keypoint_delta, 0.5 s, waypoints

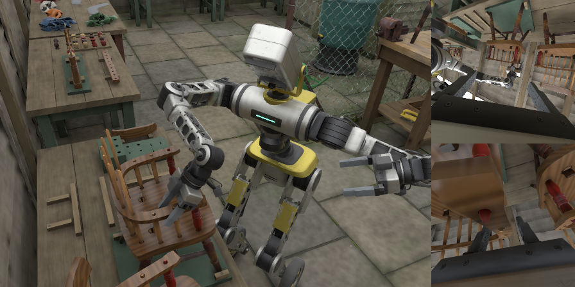R -116 723 670, -56 80 -21, 35 0 -94, 56. L 370 615 715, -92 34 20, -21 0 -98, 110. Base. Camera 1089, 2 58 81, 100 -3 0

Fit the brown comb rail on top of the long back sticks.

R512472507501499498498500506 L499500500
